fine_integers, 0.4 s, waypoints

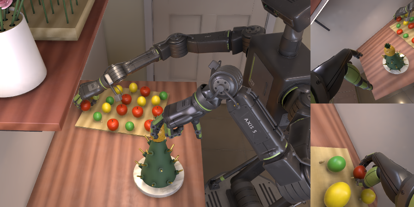R 763 -263 42, 32 -28 -90, 93 27 25, 44, tips 15 15 125, 23 74 126, 7 74 126, -10 40 66, -21 40 59. L 471 280 362, 0 0 -100, -96 26 0, 96, tips 15 11 123, 24 -105 124, 6 -105 125, -10 -40 66, -21 -39 60. Base. Camera 623 878 1015, -11 -74 -66, -99 17 -2
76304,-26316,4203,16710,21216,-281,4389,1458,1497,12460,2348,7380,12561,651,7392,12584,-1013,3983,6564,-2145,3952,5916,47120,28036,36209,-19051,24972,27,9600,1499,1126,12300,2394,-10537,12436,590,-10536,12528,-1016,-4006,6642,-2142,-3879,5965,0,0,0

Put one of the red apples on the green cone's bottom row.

75806,-25434,6757,16707,21246,-258,2633,1693,3453,12153,2267,6483,12364,647,6261,12276,-1008,3975,6038,-2044,4061,5490,47135,28016,36206,-19050,24971,38,9600,1501,1196,12309,2356,-10553,12429,592,-10516,12531,-1022,-4019,6628,-2098,-3878,5992,-2,9,-1
